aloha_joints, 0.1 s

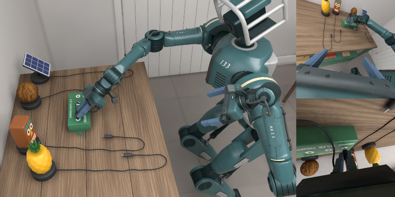R joints 92 0 -93 51 -119 45 -136, 719 68 914, 73 29 -62, -35 93 2, 13. L joints 6 72 66 140 120 -99 -144, 260 292 1092, 66 -44 -61, -40 -89 21, 110. Torso joints 266. Base. Camera 573 1009 1847, -11 -72 -68, -99 15 -1
[0.110, 1.248, 1.153, 2.443, 2.095, -1.724, -2.513, 1.00, 1.597, 0.005, -1.628, 0.882, -2.071, 0.782, -2.374, 0.11, 0.266, 0.000, 0.000, 0.000]

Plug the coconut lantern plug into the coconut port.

[0.109, 1.249, 1.151, 2.442, 2.093, -1.723, -2.514, 1.00, 1.591, 0.005, -1.630, 0.877, -2.070, 0.779, -2.376, 0.00, 0.266, 0.000, 0.000, 0.000]
